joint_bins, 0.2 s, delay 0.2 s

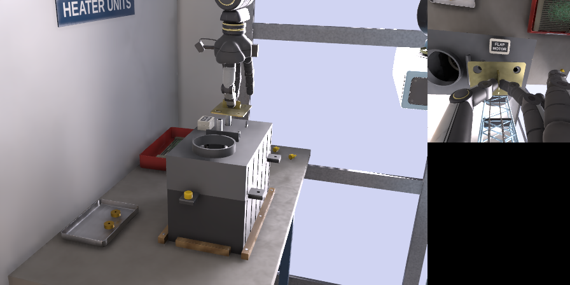R joints -38 33 -33 124 26 31 74, 585 70 333, 1 -7 -100, 4 -100 7, 0, tips 0 -13 175, 30 108 171, 0 8 177, -30 95 176. Torso joints 657. Base. Camera 276 1221 651, 28 -89 -35, -95 -30 2

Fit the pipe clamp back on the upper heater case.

128 128 128 127 128 128 128 0 128 128 128 128 128 128 128 128 128 128 128 128 128 128 128 128
